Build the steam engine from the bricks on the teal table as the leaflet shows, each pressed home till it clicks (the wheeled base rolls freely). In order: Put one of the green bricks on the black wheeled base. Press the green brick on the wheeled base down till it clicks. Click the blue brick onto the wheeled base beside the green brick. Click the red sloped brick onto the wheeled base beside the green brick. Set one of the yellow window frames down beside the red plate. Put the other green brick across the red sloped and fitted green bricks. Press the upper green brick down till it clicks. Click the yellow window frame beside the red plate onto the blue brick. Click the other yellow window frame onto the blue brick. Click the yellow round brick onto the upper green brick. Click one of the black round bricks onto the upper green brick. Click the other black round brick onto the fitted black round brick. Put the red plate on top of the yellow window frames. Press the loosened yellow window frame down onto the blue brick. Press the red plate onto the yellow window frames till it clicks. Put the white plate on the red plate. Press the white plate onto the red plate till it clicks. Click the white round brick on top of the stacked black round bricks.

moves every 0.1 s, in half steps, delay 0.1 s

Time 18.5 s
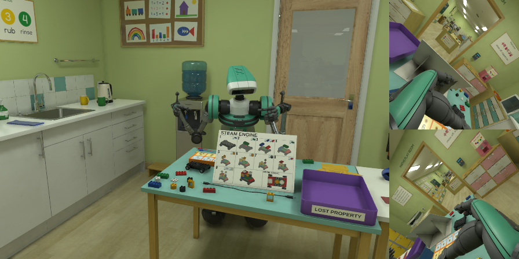C513 R482589785576508435435499424096t515488623i521606624m504606625r487607622l472604602e504658852 L608581712402512485484491598096t515512623i521394624m504394625r487393622l472396602e658649783

hold
R501492503e500494504 L501492503e503492502
R501478503e501478514 L500476504e512476507
R501460505497500501500e503458523 L501456505497500501500e517454515
R501448505e502446524 L501444505e517440515
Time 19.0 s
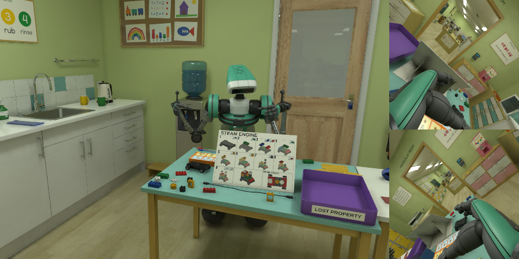C513 R482586785576508435435499424096t515488623i521606624m504606625r487607622l472604602e504656853 L608577712402512485484491598096t515512623i521394624m504394625r487393622l472396602e659647783

R500442504e493442524 L500440504e515436511
R497450501e496446519 L500450500e511442513
R498458499e503450515 L499458497e509446517
R501462498e507452516 L499462497e508448518
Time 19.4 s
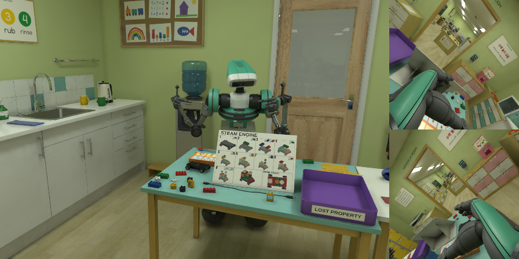C513 R482574786576508435435498424096t515488623i521606624m504606625r487607622l472604602e503642859 L608564712402511485484492598096t515512623i521394624m504394625r487393622l472396602e662631786

R501460498e504452516 L500462500e508450518
R499462497e502452517 L501464498e509450517
R499470497503500499500e506456517 L500474496503500499500e507454520
R499484497e512466516 L500488496e507466520
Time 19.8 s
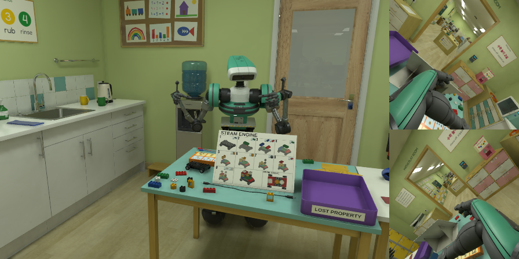C513 R482566785576508435435498424096t515488623i521606624m504606625r487607622l472604602e504633862 L608557712402512486485492598096t515512623i521394624m504394625r487393622l472396602e664621790

R499496497e510484511 L499500497e505486515
hold
hold
hold
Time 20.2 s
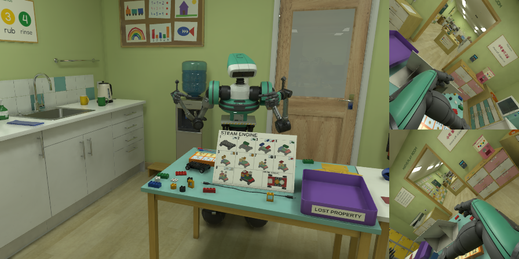C513 R482566785576508435435499424096t515488623i521606624m504606625r487607622l472604602e506631864 L608558712402512486485491598096t515512623i521394624m504394625r487393622l472396602e665619792

hold
Lm500502500
Li498500500m500519499r500511501l500502501
Li496500500m500544485r500542494l502524507
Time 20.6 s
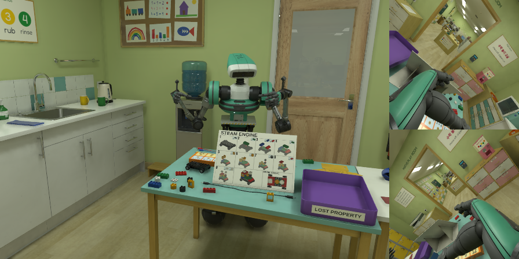C513 R482566785576508435435499424096t515488623i521606624m504606625r487607622l472604602e505631863 L608557712402512486484491598096t515512623i521394624m504396625r487394622l472396602e665619791

Li495500500m502554462r502563467l506554496
Lm502539457r503549448l507560468
Li498500500m502516471r502521458l504536455
Ll501509466
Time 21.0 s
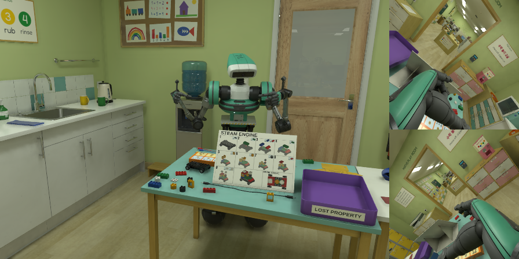C513 R482566785576508435435499424096t515488623i521606624m504606625r487607622l472604602e505631863 L608557712402512486484491598072t515512623i516396624m506455584r490460579l478460585e665619791

Lm500501494l500499487
Li500501500m500500495r500499495l501499494
L512510500500494496500t500494502i500506502r500499496
L527526502501488491500t500489501i500509501
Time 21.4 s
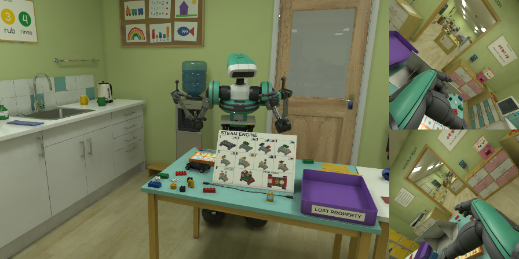C513 R482566785576508435435499424096t515488623i521606624m504606625r487607622l472604602e505631863 L608557712402512485484491598071t515512623i515396624m506457575r490460567l479461561e665619791

L543544502502480485500t500489501i500508501
L556554503505474480500t500496500i500505500
L563556502506470478500
L565556503507470476500t500494501i500508501m500500499r500500499l500500499
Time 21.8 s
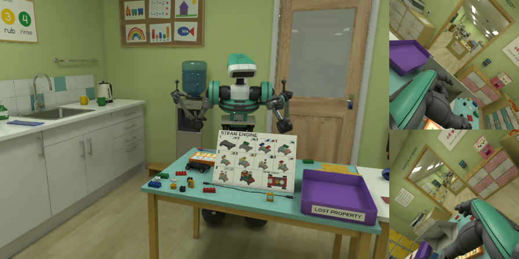C513 R482566785576508435435499424096t515488623i521606624m504606625r487607622l472604602e505631863 L618567711407524471468492594056t515502625i515405626m506457574r490460566l479461560e669622798

L568554503507470476500t500498500i500501500m501500500r500499500l500501500
L568550503509470477500t500495500i500504500m500500499r500500499l500500499
L570550499510468478500t500502499i500496499m500500501r500500501l500500501
L572548496512468479500
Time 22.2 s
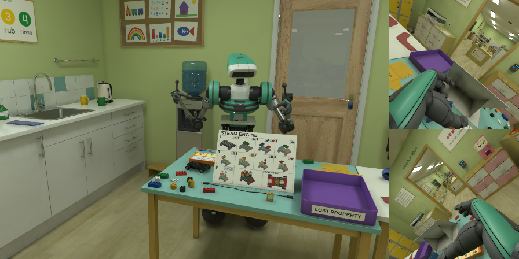C513 R482565785576508435435499424096t515488623i521606624m504606625r487607622l472604602e505631863 L633579711421540453447494584049t515497625i515410626m506457574r490460566l479461559e676624807

L575548495514470480500
L576548496514470480500
L576552500516470481500
L574554504517468482500r500500499
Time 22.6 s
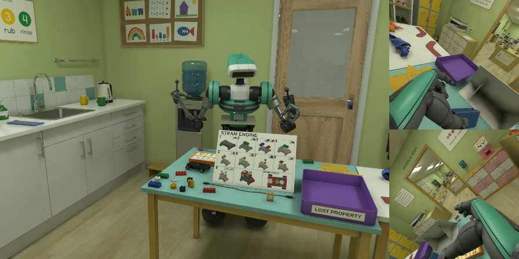C513 R482565785576508435435499424096t515488623i521606624m504606625r487607622l472604602e505631863 L651592710442557442427495568054t515500624i515406625m506457575r490460567l479461560e681624813

L574556504517468482500
L574560499519468483500
L571566497519470483500e516494512
L568572495520470486500e513494510
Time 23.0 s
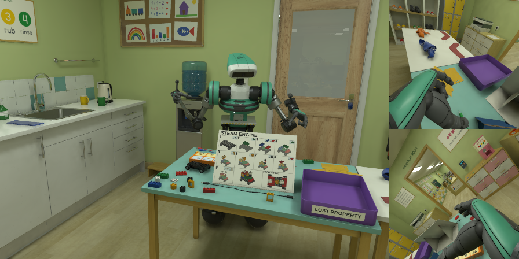C513 R482565785576508435435499424096t515488623i521606624m504606625r487607622l472604602e505631863 L666603711461569439414496552054t515500624i515406625m506457575r490460566l479461560e683623816

L562578497520470489500e506498506
L558584497520468489500e499500502
L550594497522468490500e493504496
L541600496522470490500e486506492
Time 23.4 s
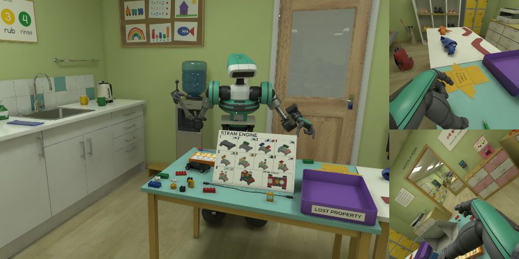C513 R482565785576508435435499424096t515488623i521606624m504606625r487607622l472604602e505631863 L679621710480580444405498531054t515500624i515406625m506457575r490460566l479461560e685623818

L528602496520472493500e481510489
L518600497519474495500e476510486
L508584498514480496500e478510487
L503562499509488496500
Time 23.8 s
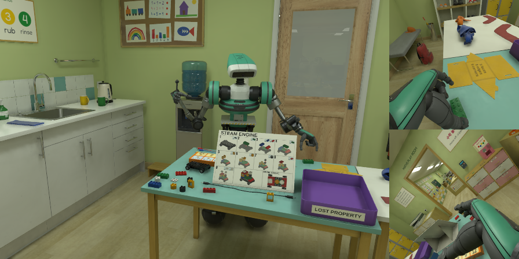C513 R482565785576508435435499424096t515488623i521606624m504606625r487607622l472604602e505631863 L686642710494589454401499512054t515500624i515406625m506457575r490460566l479461560e681625816

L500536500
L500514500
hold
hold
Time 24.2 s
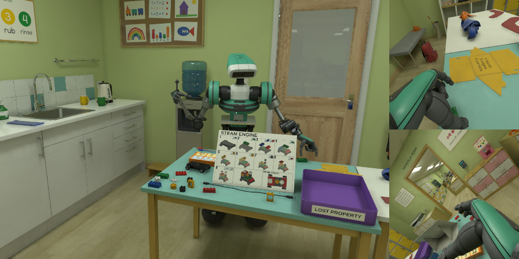C513 R482565785576508435435499424096t515488623i521606624m504606625r487607622l472604602e505631863 L686649710497590456400500509054t515500624i515406625m506457575r490460566l479461560e679626815

L496498502
L485500514502500501500
L473502526502498501500
L472504528
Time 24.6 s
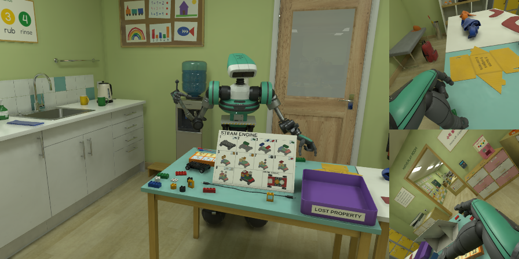C513 R482565785576508435435499424096t515488623i521606624m504606625r487607622l472604602e505631863 L684649712496590457400500509054t515500624i515406625m506457575r490460566l479461560e679626816

L480502523
L488500512
hold
hold
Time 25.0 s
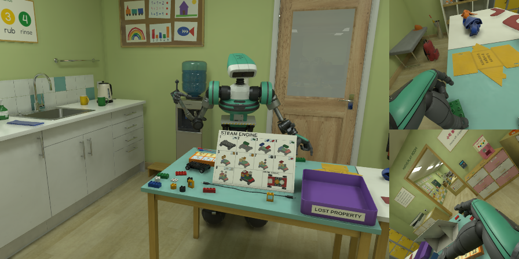C513 R482565785576508435435499424096t515488623i521606624m504606625r487607622l472604602e505631863 L680650716497590457400500508054t515500624i515406625m506457575r490460566l479461560e678628819

L500500500
L498500503
L491502508
L482504515499500502500
L479506516
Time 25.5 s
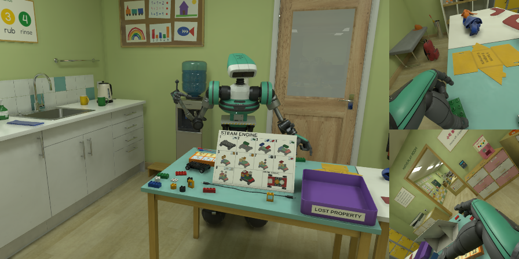C513 R482565785576508435435499424096t515488623i521606624m504606625r487607622l472604602e505631863 L679650717496590457400500508054t515500624i515406625m506457575r490460566l479461560e677628819

L483506513
L492502507
hold
hold
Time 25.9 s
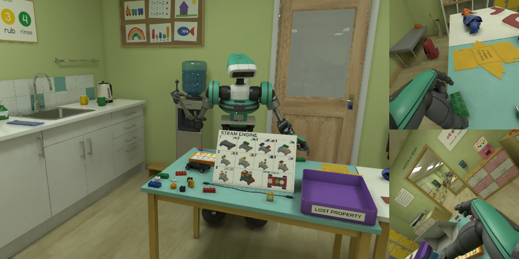C513 R482565785576508435435499424096t515488623i521606624m504606625r487607622l472604602e505631863 L676651719496590456400499508054t515500624i515406625m506457575r490460566l479461560e676629822

L497514501
L495526504501498498500
L495532504e500502507
L499528502500500500500
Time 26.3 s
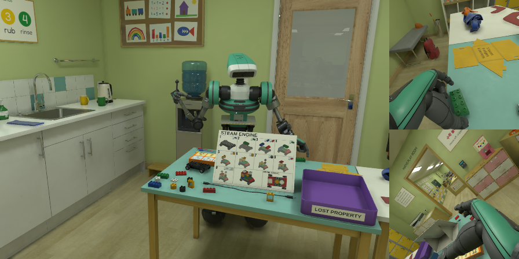C513 R482566785576508435435499424096t515488623i521606624m504606625r487607622l472604602e505631863 L675655719497590457400500507054t515500624i515406625m506457575r490460566l479461560e676630822

L500524500
L500518500
hold
L500502500
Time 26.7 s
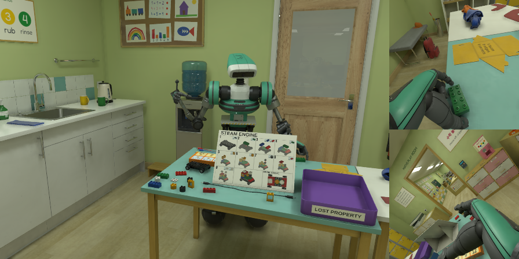C513 R482565785576508435435499424096t515488623i521606624m504606625r487607622l472604602e505631863 L675659719497590457400500507054t515500624i515406625m506457575r490460566l479461560e676630823

L500500500
hold
Lt500496500i500504500
Lt500490500i500510500
Lt500487500i500513500
Lt500487500i500513500
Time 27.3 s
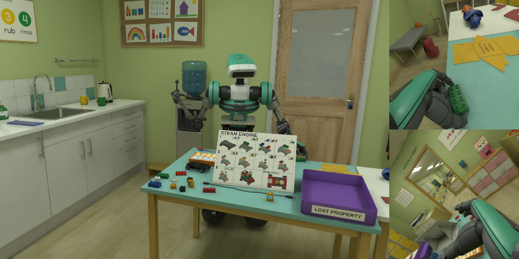C513 R482565785576508435435499424096t515488623i521606624m504606625r487607622l472604602e505631863 L675659719497590457400500507044t515494624i515413625m506457575r490460566l479461560e676630823

Lt499500500i500501500
Lt501485499i501516499m500500498r500500499l500500498
Lt502468495i503532494m500500497r500500497l501500497
Lt504456489i505542488m500500497
Lm500500497r500500497l501499497
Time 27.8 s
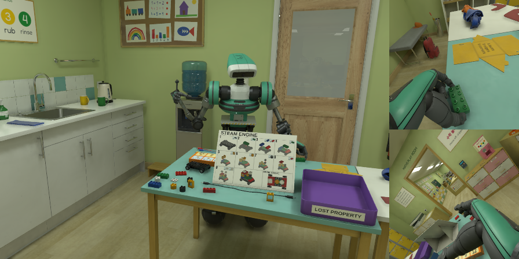C513 R482565785576508435435499424096t515488623i521606624m504606625r487607622l472604602e505631863 L675659719496590457400500507038t515490624i516418625m506456572r490460564l479461558e676630823

Lt504456487i502543486m500500497r500500497
Lm500500497r500500497l500500498
Lt507457488m500500497r500500497l500500498
hold
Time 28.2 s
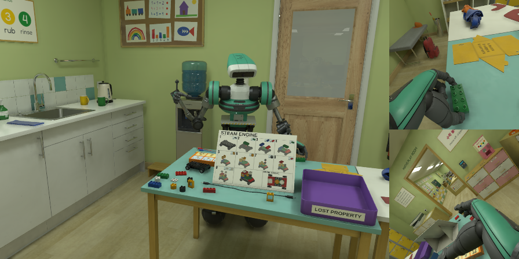C513 R482565785576508435435499424096t515488623i521606624m504606625r487607622l472604602e505631863 L675659719496590457400500507036t513488624i523417626m506456568r490460560l479460555e676630823

L500496500t509457488i497544486m500500497r500499497l500499498
L500478500500506500500
L500456500500512500500t510457487m500500497l500499498
L495444504501522498500
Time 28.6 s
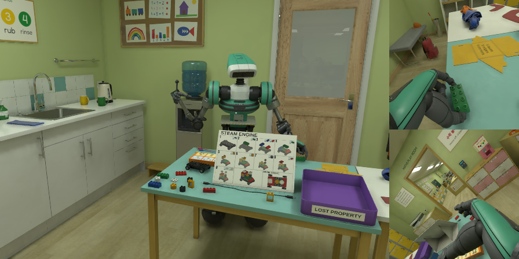C513 R482566785576508435435499424096t515488623i521606624m504606625r487607622l472604602e505631863 L675656719495590457401500510037t516489625i521417626m506456565r490459557l478459553e676630823

L489442507501532498500m500499498r500499499l500499499
L484448512500538500500e542478520
L480454514500540500500
L477460516500540500500t502457488r499498499
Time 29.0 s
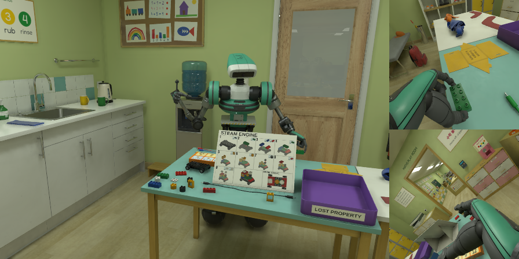C513 R482565785576508435435499424096t515488623i521606624m504606625r487607622l472604602e505631863 L672645721486590459405500532037t521489625i520417626m506455563r490458556l478458551e682626826

L472464516500540500500
L469470517502540501500
L469472517502540501500
L470474515500538500500
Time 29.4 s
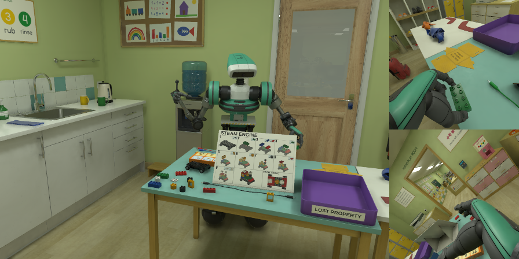C513 R482565785576508435435499424096t515488623i521606624m504606625r487607622l472604602e505631863 L666638725475590465419500558038t520489625i520417626m506455563r490457556l478458551e689622831

L472474512500538500500
L473474507500540500500e528474504
L475474504500540500500
L475472506500538500500
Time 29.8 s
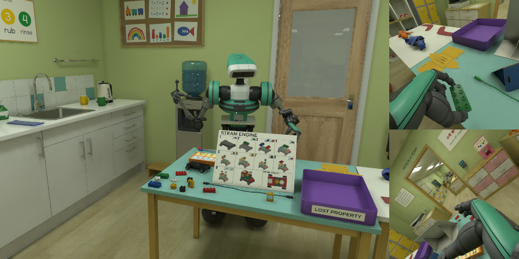C513 R482565785576508435435499424096t515488623i521606624m504606625r487607622l472604602e505631863 L659632727466591475441500581038t520489625i520417626m506455563r490457556l478458551e696617833

L474472513501538498500
L473470523500538500500
L472472532500536500500
L480482523500522500500
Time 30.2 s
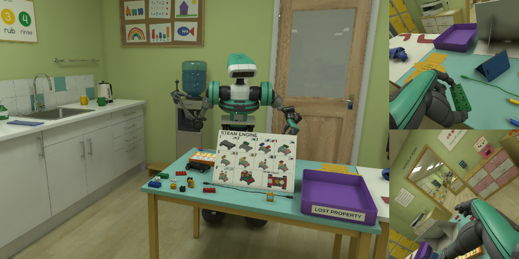C513 R482565785576508435435499424096t515488623i521606624m504606625r487607622l472604602e505631863 L654626731461591484462500592038t520489625i520417626m506455563r490457556l478458551e699613833

L492494509
L499500502502502501500
L500500500
hold
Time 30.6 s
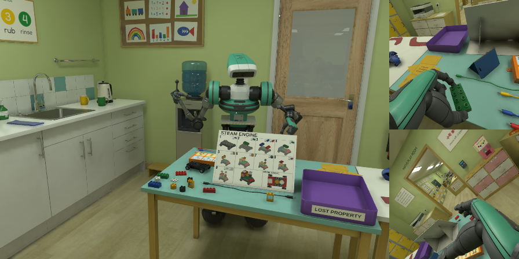C513 R482565785576508435435499424096t515488623i521606624m504606625r487607622l472604602e505631863 L652625733460591487468500595038t520489625i520417626m506455563r490457556l478458551e700612834

hold
B499498502
B496494506
B493488511
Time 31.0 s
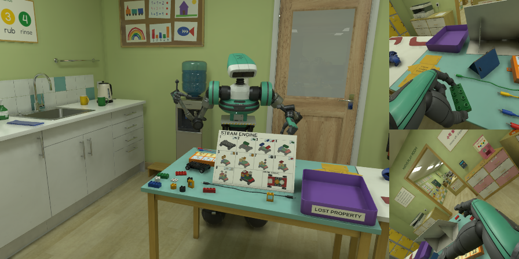C513 R482565784576508436435499424096t515488623i521606624m504606625r487607622l472604602e505631863 L652625733460591487468500595038t520489625i520417626m506455563r490457556l478458551e700612835

B491483515
B489479519
B486475523
B484471527
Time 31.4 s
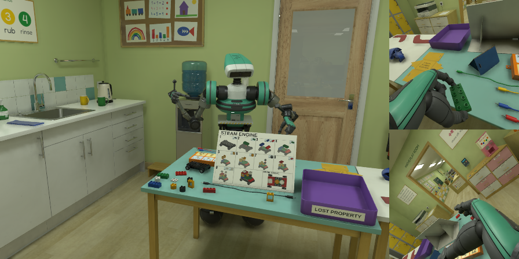C513 R478565784579508440440499420096t515488623i521606624m504606625r487607622l472604602e496631864 L651625743461591485463500593038t520489625i520417626m506455563r490457556l478458551e692612847

B482467530
B480464533
B479460536
B477457539
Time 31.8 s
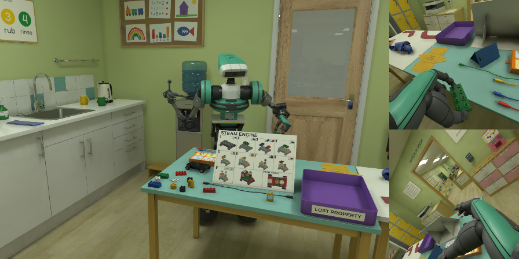C513 R472565784584508447446499416096t515488623i521606624m504606625r487607622l472604602e486631865 L648625756462591482455500589037t520489625i520417626m506455563r490457556l478458551e683612861

B476455541
B475453543
B475452544
B474451545
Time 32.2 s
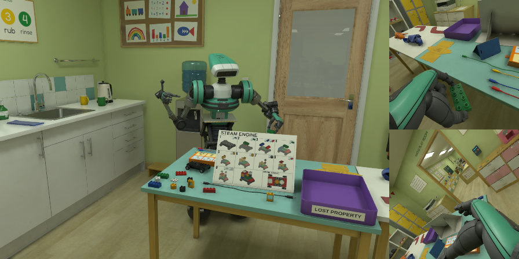C513 R463565782590508457457499410096t515488623i521606624m504606625r487607622l472604602e468631864 L641625776465591477445500583037t520489625i520417626m506455563r490457556l478458551e664612883

B474450545
B474450545
B474450545
B474451544
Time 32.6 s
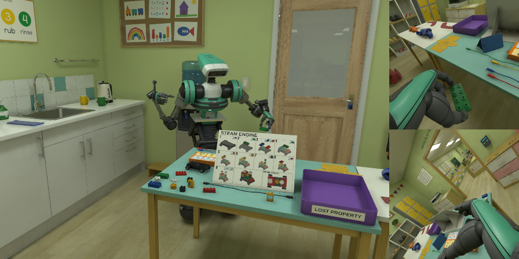C513 R453565778595508471471499404096t515488623i521606624m504606625r487607622l472604602e443631859 L630625798469591472433500574037t520489625i520417626m506455563r490457556l478458551e633612910

B475453543
B476455541
B478458539
B479460537
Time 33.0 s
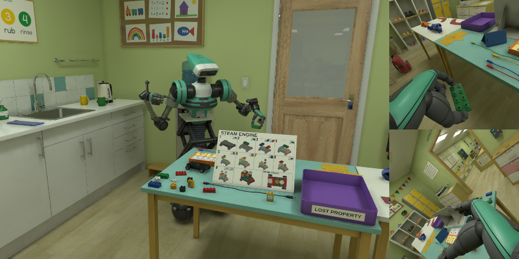C513 R446565774598508481481499402096t515488623i521606624m504606625r487607622l472604602e430631855 L620625813472591469426500567037t520489625i520417626m506455563r490457556l478458551e614612923

B481464534
B482467530
B484471526
B486475523
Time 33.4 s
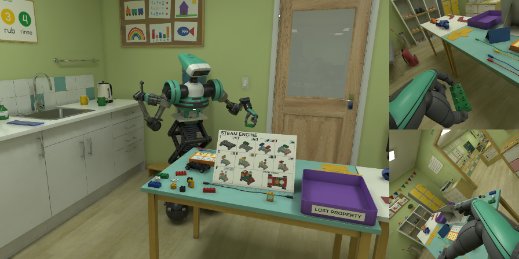C513 R440566770599508491491499400096t515488623i521606624m504606625r487607622l472604602e416631848 L610625826475591466420500559037t520489625i520417626m506455563r490457556l478458551e593612935

B488479519
B491484515
B494489511
B496494506
